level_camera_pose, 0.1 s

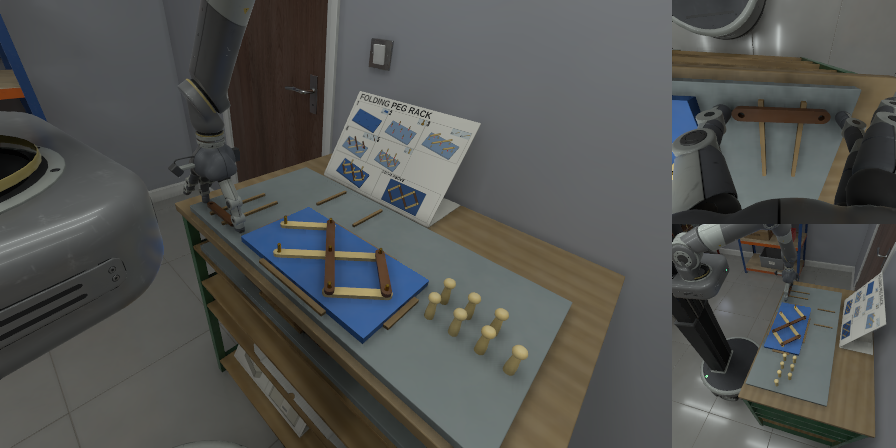R -268 450 710, -2 100 1, -71 -2 70, 146, tips 0 -86 176, 30 122 159, 0 84 178, -30 125 157. Base. Camera 493, 4 56 83, 100 -6 0
R433612427498600501429498570146t500500500i500500500m500500500r500500500 B500500500

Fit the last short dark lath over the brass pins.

R433613427498600501429498570144t500502500i500503497m500498500r500501500
